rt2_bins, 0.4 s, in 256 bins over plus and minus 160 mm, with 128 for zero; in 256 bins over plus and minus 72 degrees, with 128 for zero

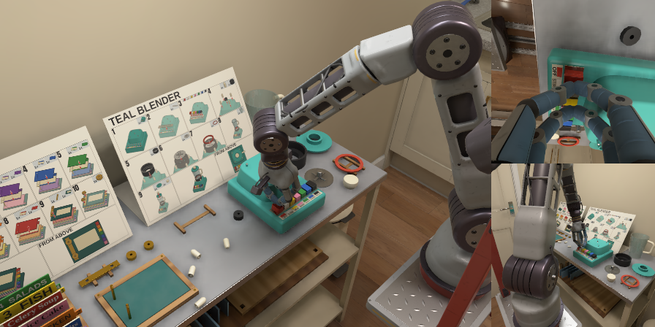R 711 195 96, 4 -29 -96, 99 15 0, 0, tips 18 -3 146, 18 7 146, -18 5 147, -18 -5 147. Base. Camera 139 881 924, 56 -54 -63, -68 -73 2

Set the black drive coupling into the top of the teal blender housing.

0 129 128 135 128 128 129 255 128 125 129 128 131 129 128 131 130 128 125 130 128 128 128
